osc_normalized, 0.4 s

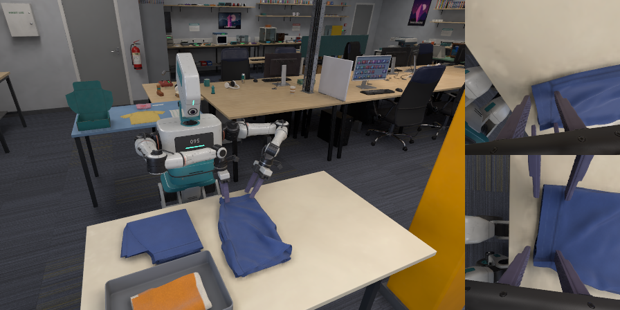R 324 102 796, 10 10 -99, 99 -10 9, 53. L 338 232 796, 6 -49 -87, 100 -3 9, 51. Base. Camera 1405 -305 1635, -82 34 -46, 37 93 1

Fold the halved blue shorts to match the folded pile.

[-0.004, 0.000, -0.045, 0.003, 0.006, 0.000, 0.18, -0.002, 0.001, -0.041, 0.000, 0.000, -0.007, 0.20, 0.000, 0.000, 0.000]
